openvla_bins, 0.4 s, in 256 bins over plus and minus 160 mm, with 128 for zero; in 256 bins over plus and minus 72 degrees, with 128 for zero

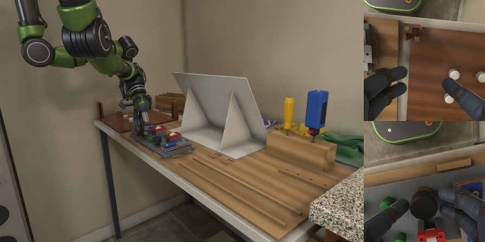R -158 38 1003, 5 96 29, -48 -23 84, 37, tips 0 -28 145, 12 26 146, -12 26 146. L -265 -119 1181, 5 96 27, -58 -20 79, 44, tips 0 31 146, 12 -30 146, -12 -30 147. Base. Camera 366, -5 -96 -28

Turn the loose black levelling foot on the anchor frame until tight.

128 127 129 124 55 107 76 128 128 128 128 128 128 128 128 128 128 128 128 128 128 128 89 128 128 128 128 128 128 128 128 128 128 128 128
